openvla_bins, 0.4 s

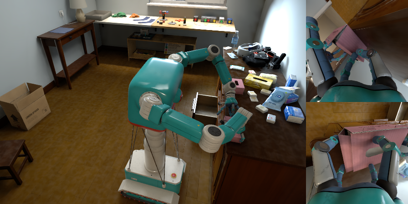R 491 189 1228, 11 56 82, 86 -46 20, 100, tips 0 -56 123, 53 0 124, 0 57 125, -56 0 123. L 538 95 1378, -5 94 -33, 4 34 94, 0, tips 0 6 122, 94 0 110, 0 -6 123, -58 0 123. Base. Camera 924, 0 -82 -58

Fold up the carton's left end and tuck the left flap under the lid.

128 119 121 124 126 128 210 128 128 128 134 128 128 128 135 124 128 128 128 126 131 122 128 128 128 1 128 128 128 128 128 128 128 128 128 128 128 128 128 128 128
